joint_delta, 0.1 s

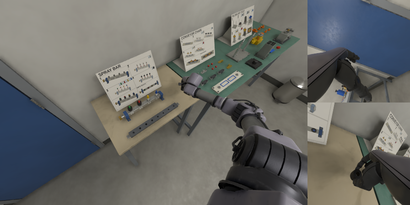R joints -10 55 80 24 -51 60, 401 -700 918, 0 -1 -100, 61 -79 1, 12, tips 14 29 124, 22 67 126, 5 44 67, -11 40 60, -27 38 55. L joints -10 24 110 154 41 -161, 503 377 930, 42 55 -72, -89 9 -45, 96, tips 15 12 123, 26 -105 124, 5 -106 125, -16 -106 122, -40 -102 103. Torso joints 554. Base. Head -53 56. Camera 203 -56 1655, 34 -44 -83, -80 -60 0

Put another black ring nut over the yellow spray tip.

R388653580682618388488t503515496i499485495m500500497r500501497l500501498 L501500499499500500500 B500500500
